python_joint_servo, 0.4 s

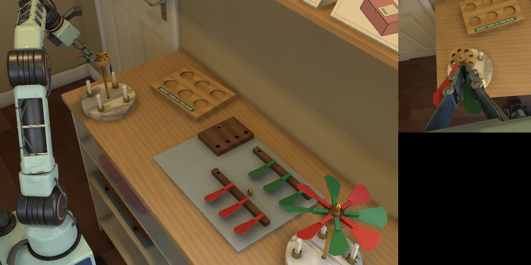R joints -51 20 17 77 -35 69 68, 397 472 1097, 51 7 -85, 13 -99 0, 9. Torso joints 242. Base. Camera -91 -937 2019, 41 62 -67, 83 -56 -2
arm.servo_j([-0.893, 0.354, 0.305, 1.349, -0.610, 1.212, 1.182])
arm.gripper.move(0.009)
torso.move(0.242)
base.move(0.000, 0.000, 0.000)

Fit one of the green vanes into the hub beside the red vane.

arm.servo_j([-0.930, 0.396, 0.289, 1.286, -0.631, 1.277, 1.263])
arm.gripper.move(0.000)
